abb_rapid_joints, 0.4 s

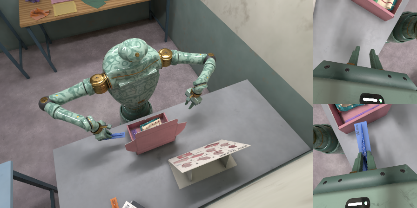R joints 106 97 -97 137 -104 84 -58, 343 -319 936, 11 35 -93, 95 -30 0, 13. L joints 94 64 -75 122 135 -109 9, 420 239 972, -2 -21 -98, -100 -9 4, 30. Torso joints 262. Base. Camera 903 -305 2039, -47 28 -84, 50 87 1
T_ROB_R: MoveAbsJ [106.1,96.6,-97.2,136.8,-104.4,84.2,-58.5], vmax, fine, tool0;
T_ROB_R: g_MoveTo 13.2;
T_ROB_L: MoveAbsJ [93.8,63.9,-74.6,122.4,134.6,-108.7,8.8], vmax, fine, tool0;
T_ROB_L: g_MoveTo 30.4;
Set_torso [261.8];
Set_base [0.0,0.0,0.0];

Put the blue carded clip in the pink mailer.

T_ROB_R: MoveAbsJ [109.4,81.0,-102.5,140.4,-106.5,77.8,-43.2], vmax, fine, tool0;
T_ROB_R: g_MoveTo 10.5;
T_ROB_L: MoveAbsJ [93.3,63.9,-74.7,122.3,134.1,-108.4,8.4], vmax, fine, tool0;
Set_torso [264.2];
Set_base [-0.1,0.0,0.0];
